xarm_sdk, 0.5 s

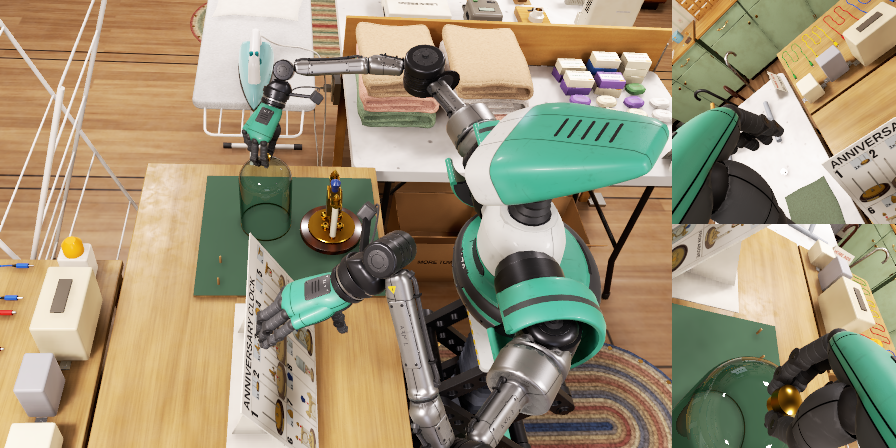R 515 -421 241, 1 0 -100, 49 87 0, 12, tips 15 34 124, 24 60 125, 6 60 125, -10 40 60, -21 40 55. L 436 240 492, 0 0 -100, -100 0 0, 96, tips 15 12 123, 21 -106 124, 4 -106 125, -13 -107 122, -28 -104 102. Base. Camera 473 801 1336, -8 -67 -73, -100 4 7
right.set_servo_cartesian([515.1, -420.9, 240.5, 179.7, 0.5, 150.5])
right.set_gripper_position(103)
right.move_thumb(15.1, 33.5, 123.8)
right.move_index(24.2, 60.2, 125.2)
right.move_middle(6.2, 60.1, 124.8)
right.move_ring(-9.8, 40.0, 60.0)
right.move_little(-21.2, 39.8, 54.6)
left.set_servo_cartesian([436.4, 239.6, 491.8, -179.8, -0.1, -90.0])
left.set_gripper_position(850)
left.move_thumb(15.0, 12.0, 123.1)
left.move_index(21.1, -105.7, 124.2)
left.move_middle(4.0, -106.2, 125.3)
left.move_ring(-12.5, -106.9, 121.5)
left.move_little(-28.1, -104.4, 102.2)
base.move(0.0, 0.0, 0.0)

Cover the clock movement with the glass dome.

right.set_servo_cartesian([514.7, -420.3, 243.5, 179.8, 0.5, 150.5])
right.set_gripper_position(0)
right.move_thumb(17.1, 52.7, 116.7)
right.move_index(22.2, 50.2, 122.1)
right.move_middle(6.2, 52.1, 121.8)
right.move_ring(-9.8, 41.0, 57.0)
right.move_little(-21.3, 41.0, 51.5)
left.set_servo_cartesian([436.1, 239.8, 491.9, -179.8, -0.1, -90.0])
base.move(0.0, 0.1, 0.0)
